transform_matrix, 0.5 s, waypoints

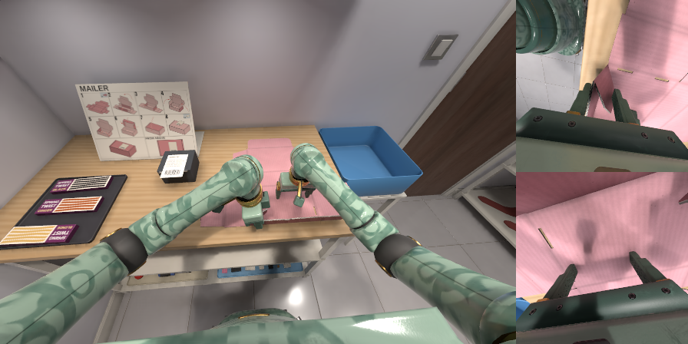R 478 -159 16, 15 0 -99, 3 100 0, 95. L 379 -26 53, 0 -17 -99, 100 0 0, 39. Base. Head -5 49. Camera 134 -6 544, 66 -5 -75, -8 -100 0
right matrix: -0.988 0.029 0.150 0.478 0.029 1.000 -0.003 -0.159 -0.150 0.001 -0.989 0.016; gripper: 0.095
left matrix: -0.002 1.000 0.000 0.379 0.986 0.002 -0.167 -0.026 -0.167 0.000 -0.986 0.053; gripper: 0.039
base: 0.000 0.000 0.000
head: -0.081 0.851

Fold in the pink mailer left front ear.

right matrix: -0.990 0.018 0.143 0.476 0.020 1.000 0.008 -0.158 -0.142 0.011 -0.990 0.005
left matrix: -0.003 1.000 -0.003 0.383 0.985 0.003 -0.172 -0.030 -0.172 -0.003 -0.985 0.053; gripper: 0.009
